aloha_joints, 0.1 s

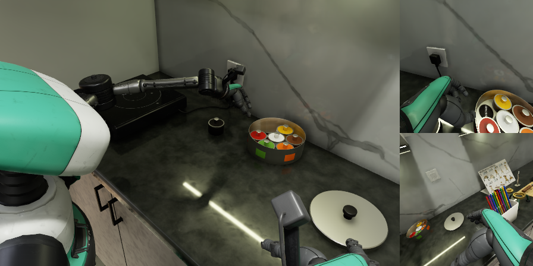R joints 43 62 12 129 -96 83 -99, 454 -220 1170, 22 77 -59, 95 -31 -5, 96, tips 15 -12 123, 21 106 124, 4 106 125, -13 107 122, -28 104 102. L joints 88 68 -72 92 46 -62 104, 672 418 989, 54 -27 -80, -48 -87 -3, 23, tips 15 -20 125, 15 -73 126, 7 -43 74, -10 -40 66, -22 -39 59. Torso joints 199. Base. Camera 223 -430 1552, 25 78 -58, 95 -30 1
[1.543, 1.196, -1.256, 1.606, 0.806, -1.085, 1.808, 0.23, 0.015, -0.020, 0.125, 0.015, -0.073, 0.126, 0.007, -0.043, 0.074, -0.010, -0.040, 0.066, -0.022, -0.039, 0.059, 0.756, 1.086, 0.211, 2.249, -1.669, 1.452, -1.732, 1.00, 0.015, -0.012, 0.123, 0.021, 0.106, 0.124, 0.004, 0.106, 0.125, -0.013, 0.107, 0.122, -0.028, 0.104, 0.102, 0.199, 0.000, 0.000, 0.000]

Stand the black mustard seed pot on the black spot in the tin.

[1.498, 1.410, -1.231, 1.700, 1.041, -0.936, 1.522, 0.23, 0.015, -0.020, 0.125, 0.015, -0.072, 0.126, 0.007, -0.043, 0.073, -0.010, -0.040, 0.066, -0.021, -0.039, 0.059, 0.756, 1.087, 0.210, 2.249, -1.669, 1.453, -1.731, 1.00, 0.015, -0.012, 0.123, 0.021, 0.106, 0.124, 0.004, 0.106, 0.125, -0.013, 0.107, 0.122, -0.028, 0.104, 0.102, 0.199, 0.000, 0.000, 0.000]
